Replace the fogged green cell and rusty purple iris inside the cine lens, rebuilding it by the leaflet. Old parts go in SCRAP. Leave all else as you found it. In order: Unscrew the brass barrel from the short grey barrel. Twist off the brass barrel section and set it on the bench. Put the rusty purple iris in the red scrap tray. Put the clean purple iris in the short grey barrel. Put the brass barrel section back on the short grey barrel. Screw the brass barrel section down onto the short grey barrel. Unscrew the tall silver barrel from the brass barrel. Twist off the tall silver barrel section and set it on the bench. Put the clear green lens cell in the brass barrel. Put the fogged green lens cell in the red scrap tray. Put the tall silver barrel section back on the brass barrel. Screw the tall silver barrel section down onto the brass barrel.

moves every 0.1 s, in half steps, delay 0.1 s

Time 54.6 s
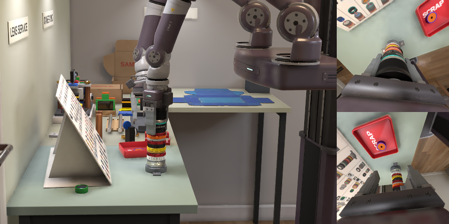C512 R490606708508588453599500517078e511490733 L498606667500600500549500587059e529487656

L502500498500562500500
L502500498500588500500
L502500498500604502500
L502500498500612502500
L502500498500614500500
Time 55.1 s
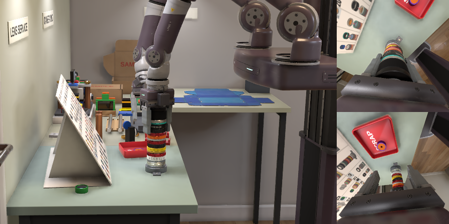C512 R490606708508588453599500517078e511490733 L498606667500600500590500544059e529487656

L502500498500614500500
L502500500500614502500
L502500500500616502500
L502500498500616500500
L502500498500614502500
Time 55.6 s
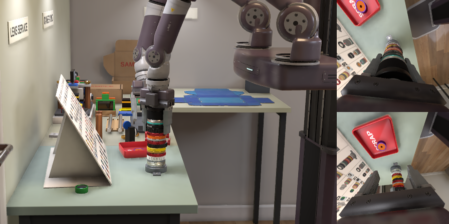C512 R490606708508588453599500517078e511490733 L498606667500600500584500446059e529487656

L502500498500614502500
L502500498500614502500
L504500499500614502500
L504500499500614502500
L504500499500614502500
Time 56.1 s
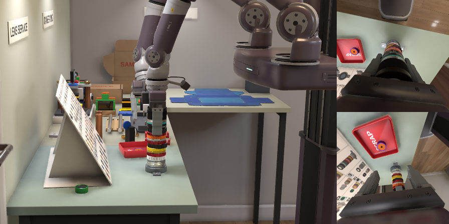C512 R490606708508588453599500517078e511490733 L498606667500600500496500400059e529487656

L504500499500614502500
L502500498500614502500
L502500498500614502500
L502500498500614502500
L502500498500614502500
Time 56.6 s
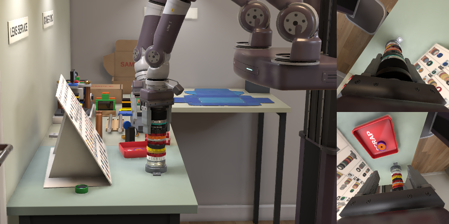C512 R490606708508588453599500517078e511490733 L498606667500600500412500452059e529487656

L502500498500614500500
L502500498500614500500
L503500496500614502500
L503500496500614502500
L502500498500614500500
